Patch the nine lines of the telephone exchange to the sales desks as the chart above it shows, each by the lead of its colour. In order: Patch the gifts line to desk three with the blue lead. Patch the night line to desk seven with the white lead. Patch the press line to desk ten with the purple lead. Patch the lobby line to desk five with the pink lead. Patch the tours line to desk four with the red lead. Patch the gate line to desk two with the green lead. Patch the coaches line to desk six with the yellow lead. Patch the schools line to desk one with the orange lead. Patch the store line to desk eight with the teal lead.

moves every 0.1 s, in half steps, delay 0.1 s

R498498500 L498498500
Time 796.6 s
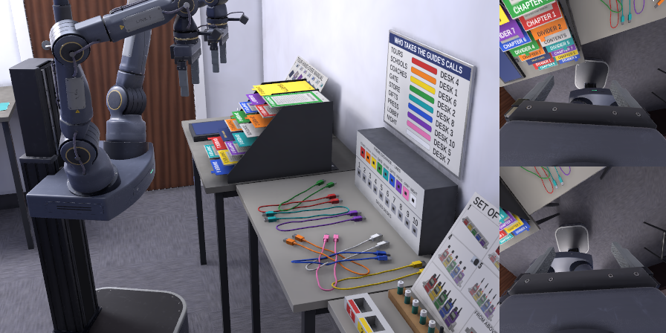C523 R453613654500600500484500401110e380574637 L469620739500600500484500401110e404574781

B502498501
B506493505
B513486509
B519479514
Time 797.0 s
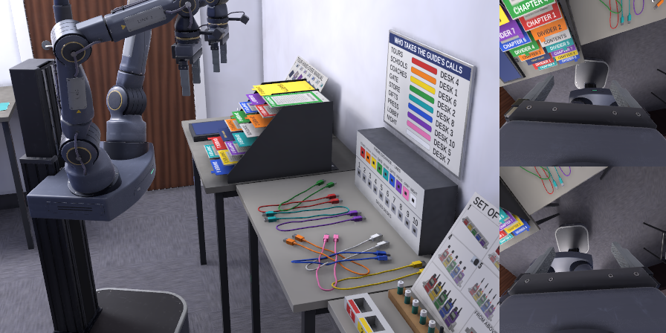C523 R456613652500600500485500401110e383574634 L471620738500600500486500401110e406574778

B525474518
B532467522
B537462526
B540458529
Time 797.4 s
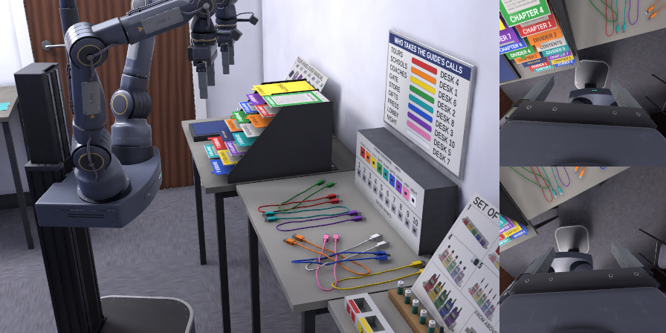C523 R471613643500600500492500400110e399574620 L480620729500600500492500400110e412574766

R498500499 L498500499 B544454531
B548451533
B549451534
B549449535
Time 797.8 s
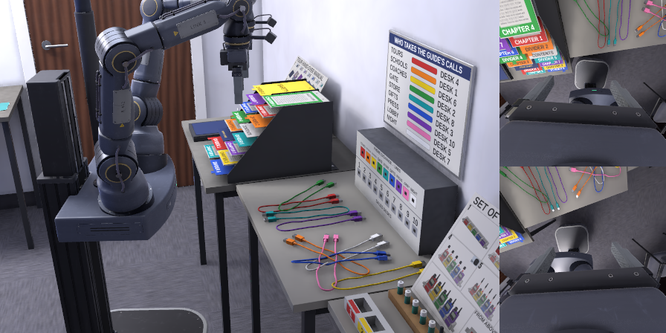C523 R494613631500600500501500400110e424574602 L495620718500600500501500400110e424574748

B550448535
B548450533
B546453532
B544455531
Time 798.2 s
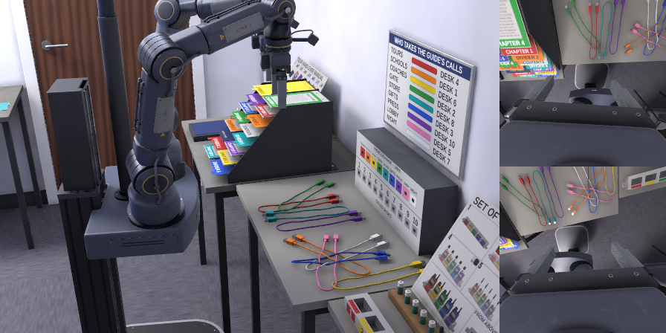C523 R519613621500600500511500401110e453574585 L512620707500600500512500401110e438574730

B539460528
B534464525
B529469521
B524475517
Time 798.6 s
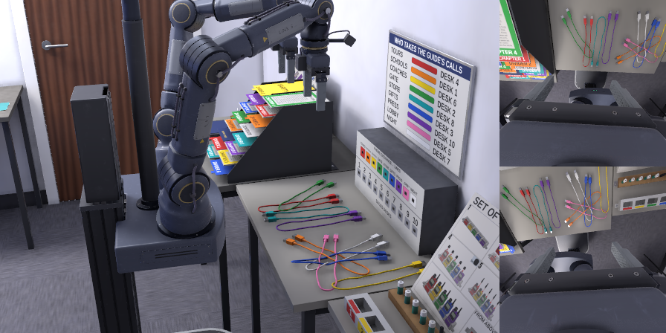C523 R539613615500600500519500402110e475574574 L525620701500600500519500402110e449574718

B518481512
B512487508
B506494504
hold
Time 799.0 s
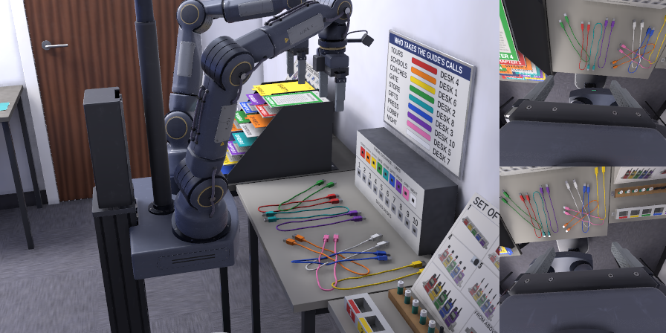C523 R546613613500600500521500402110e483574571 L530620698500600500522500402110e453574714

hold
hold
hold
hold
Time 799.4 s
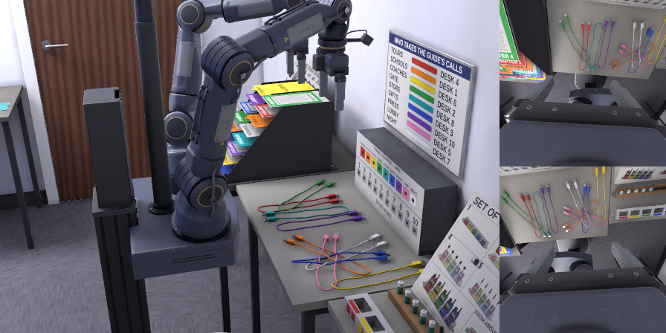C523 R546613614500600500521500402110e483574571 L529620699500600500522500402110e453574714

hold
hold
R503510497501500498500 L502508491500500498500
R512524491501502496500 L508518482501502496500
R525546482502504489500 L518536465503502493500
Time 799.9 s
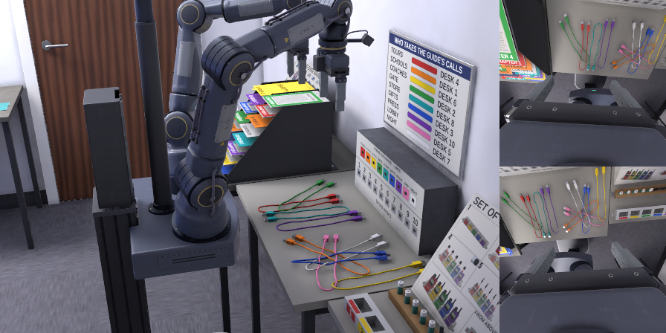C523 R547615613501600500521500402110e483574570 L530622698501600500522500402110e454574713

R538564477503504485460 L529552450502502491500
R547582471504506483460 L536566436502504489500
R552588469504506481460 L539568431501506487473
R554592467503506479500 L541572429501506487500
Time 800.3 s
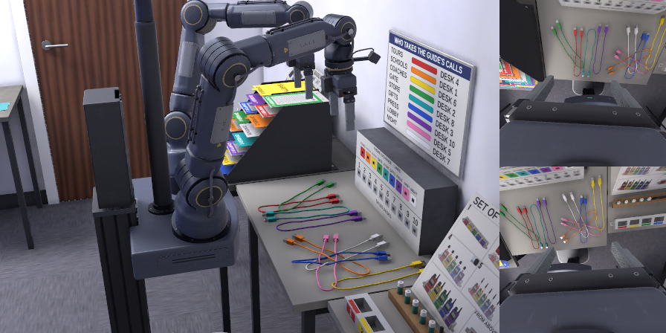C523 R555630608511599502517500402110e481575568 L537634687507600501519500402110e460574711

R552590469503506479460 L539572431503504487460
R552592467503506479460 L539574429503504485460
R554590467503506479460 L539572429501504485460
R554592469503506479465 L541572431501504485460
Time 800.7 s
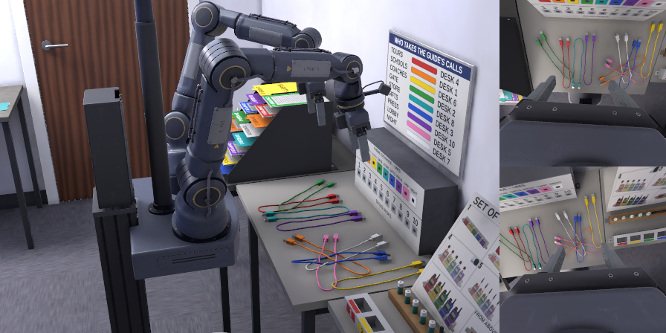C523 R567649601525597503513500401056e484575567 L546649672516599503516501401089e469576705

R554592469503508479500 L541572431501504485460
R554592469501508479500 L541574429501506485460
R552588467501506479500 L541574429501506487460
R548582470502506481500 L541572431501504487460
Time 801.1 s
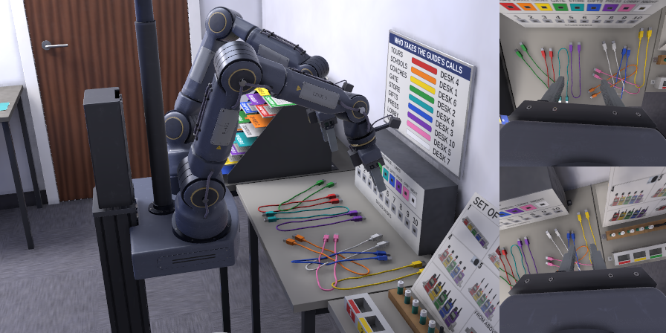C523 R579669595539592503508500400028e493578569 L555665657525597503512500401070e481580694

R543574473502506481500 L541572431501504485462
R531552483501504485500 L540570433501504485500
R519532492500502492500 L542570433501504485500
R509514496 L541572429501506485500
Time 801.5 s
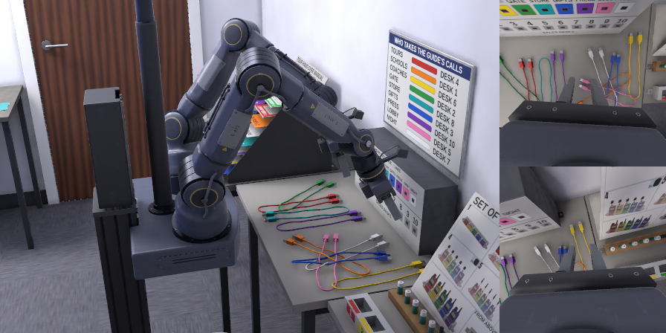C523 R587683589549587503505500400028e502582571 L564681642534594504509500400028e492587680

R502502500500500498500 L541570431501506485500
L541572431501504485500
L542570433501504485500
L538566436499504486500
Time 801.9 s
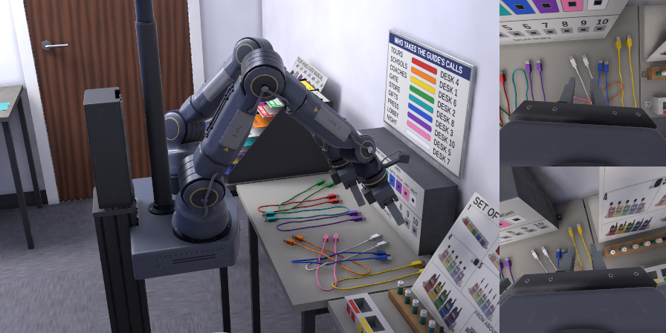C523 R588684589550587502505500400028e502582571 L573696627543590503506501400028e499599664

L536558444499504488500
L526538461500502490500
L515524476
L506508488499502496500
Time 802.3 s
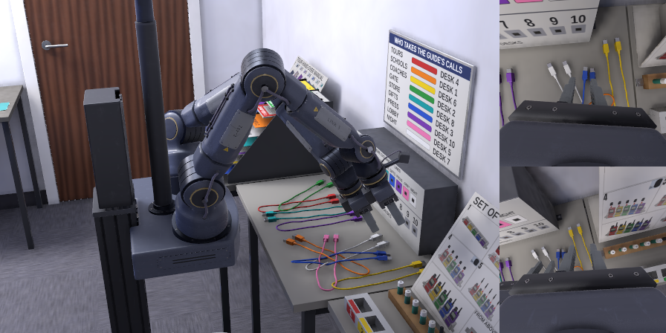C523 R588685589550587502505500400028e502582571 L579708616549587502504500400028e502608654

hold
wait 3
L499498502
R497496503
L497496505
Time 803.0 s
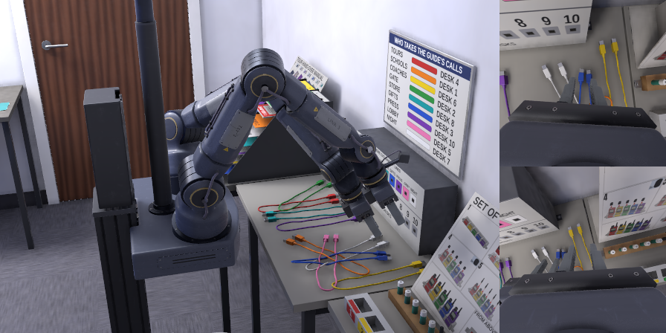C523 R588684589550587502505500400028e502582571 L580708615550587501503500400028e502609653

hold
hold
hold
R488498494
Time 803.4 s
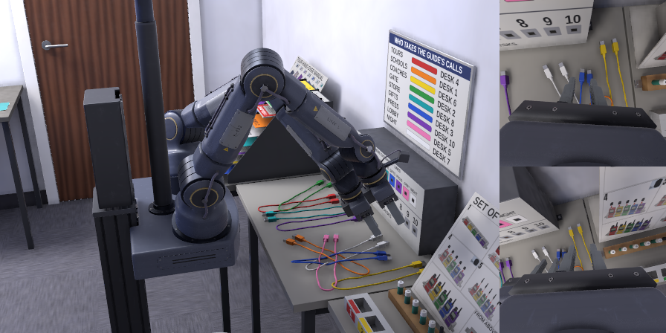C523 R588684589550587502505500400028e502582571 L580708616550587501503500400028e502608654

R474496487 L498500500
R455496476 L496504501499500506500
R440496465 L492512502500500516497
R433496458 L488528503499500533500
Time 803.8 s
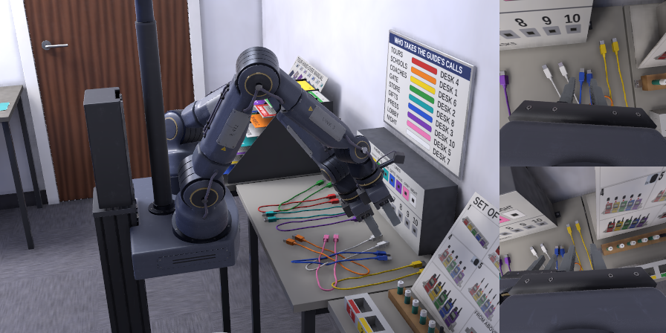C523 R582684585550587502505500400028e495579569 L580709616547588501503500400028e505610656

R433498460 L482542502499500548500
R450498473 L480548501497500558500
R467498483 L478550501498500560496
R484498492 L486552501498500546500
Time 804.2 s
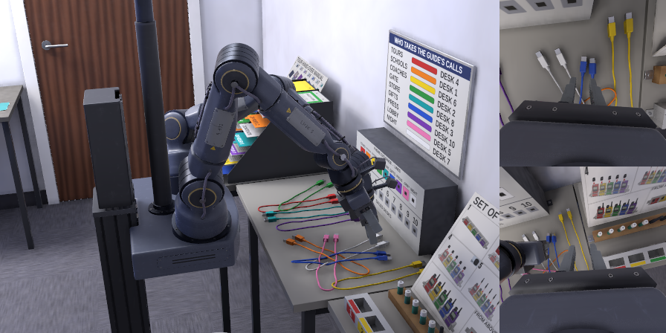C523 R570684578550586502505500400028e486577565 L576718616514599501503500400021e516628661

R493498497 L497548503498500525500
L504538501498500511500
L509524504
L515510503
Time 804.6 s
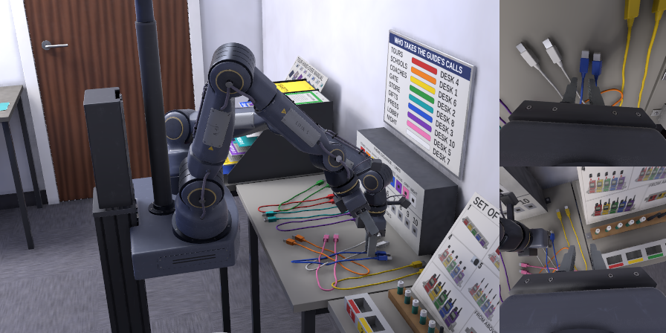C523 R569684577550587502505500400028e485577565 L576727616496600500503500400021e519643659

L521502501
L523498501
L521498501
L519498502500500498500
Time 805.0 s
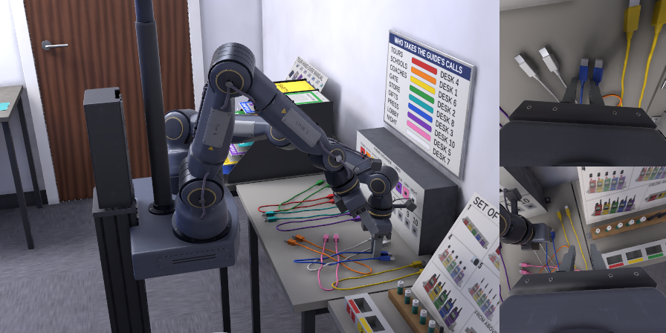C523 R569684577550587502505500400028e486577565 L581728616496600500503500400021e518652655

L517498502501500496500
L513498501502500489500
L506498501500500484500
L501494504500500482500
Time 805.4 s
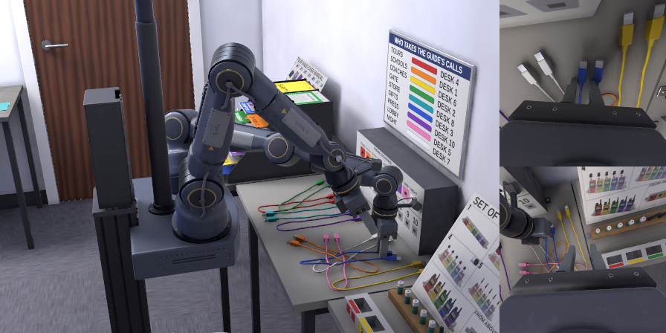C523 R569684577550587502505500400028e486577565 L585728616501600500503500400021e518651655

L497496503500500482500
L498496500500500475500
L499494502502500463500e487420507
L497494503501500459500
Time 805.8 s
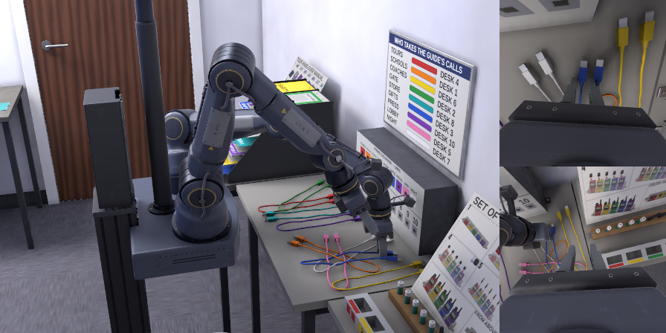C523 R569684577550587502505500400028e486577565 L585728616518598501503500400021e517634659

L496494501501500469500
L496496501500500482497
L497498503500500492500
L499498504500500498479
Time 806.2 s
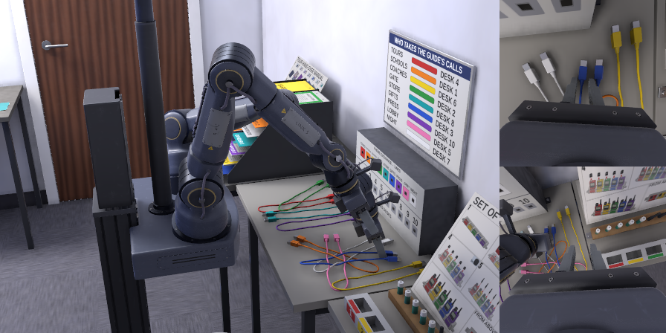C523 R569684577550587502505500400028e486577565 L585727616537593501503500400021e513627656

hold
L497500503500500500500
hold
L496500501
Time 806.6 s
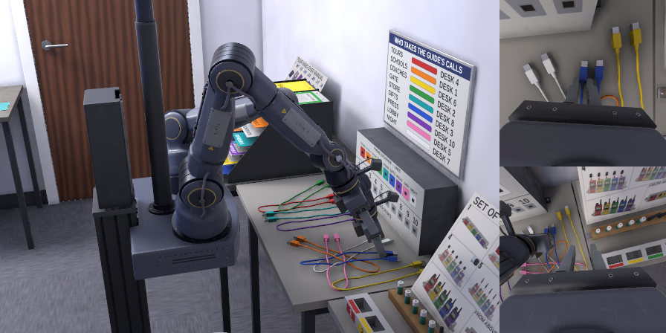C523 R569684577550587502505500400028e486577565 L585727616538593501503500400014e513627656

hold
hold
hold
L494490501
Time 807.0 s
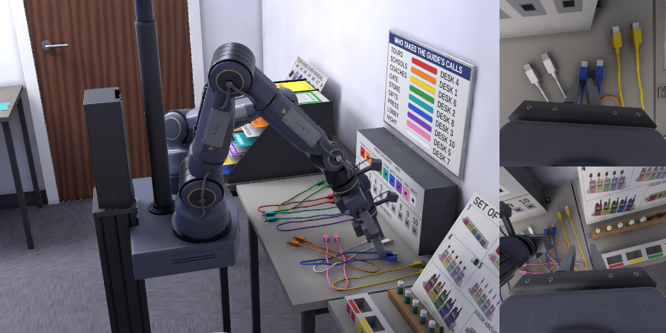C523 R569684577550587502505500400028e486577565 L585727616538593501503500400014e513627656

L488478501
L482452500
L474436502
L469432517500500498500
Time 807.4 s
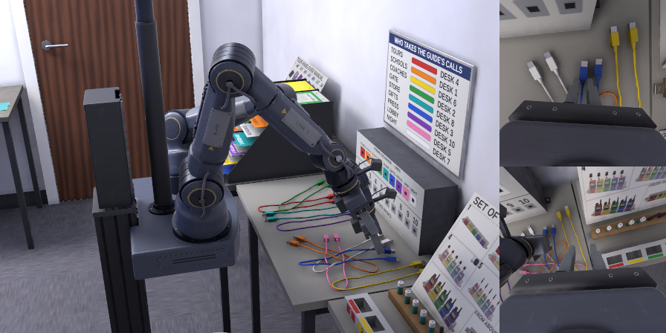C523 R569684577550587502505500400028e486577565 L582721616538593501503500400014e510619657

L468444540501500496500
L471464568501500494500
L476488590500500492500
L479500602500498490500
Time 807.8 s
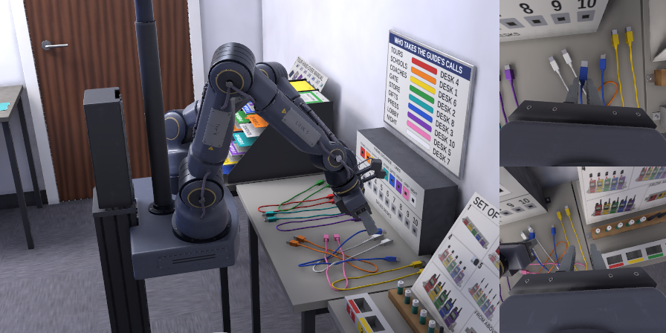C523 R569684577550587502505500400028e486577565 L576711626541591501503500400014e505605663

L478504600500498490500
L479518585500500490500e485480506
L483538568500500492500e495504481
L491556539e504528456
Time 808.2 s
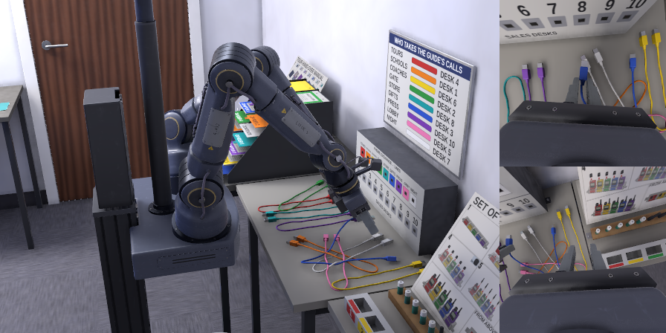C523 R569684577550587502505500400028e486577565 L572714646548588501503499400014e501600664

L495566515e512546446
L499552502
L498534500500500500510
L499514502500500500506
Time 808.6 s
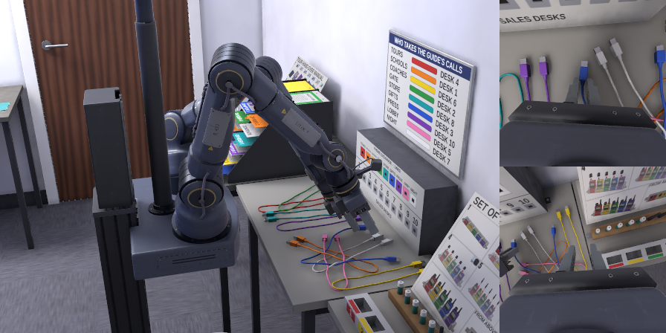C523 R569684577550587502505500400028e486577565 L572726649548587501503499400014e503608655

hold
hold
hold
hold
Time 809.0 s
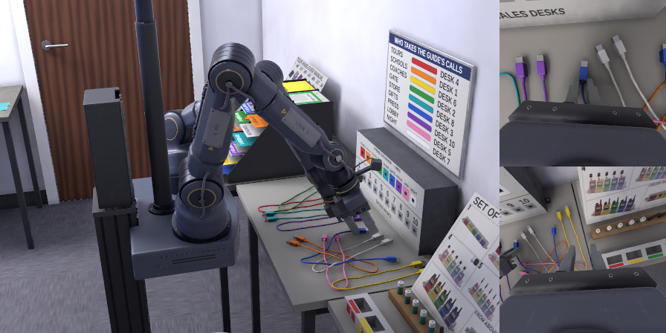C523 R569684577550587502505500400028e486577565 L572727649548588501503499400014e503609655

hold
hold
L498496500
L500490500500500498500
